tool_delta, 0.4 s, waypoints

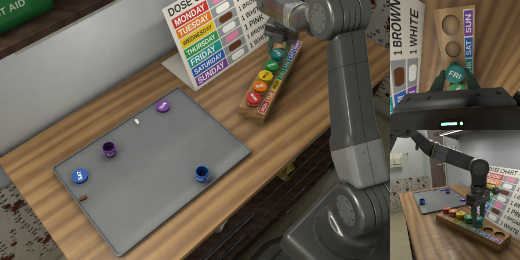R 274 934 1001, 0 100 0, 88 0 -47, 46. Base. Camera 1856, -1 81 58, 100 2 0

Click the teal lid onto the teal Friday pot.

R500501516500500500490 B500500500
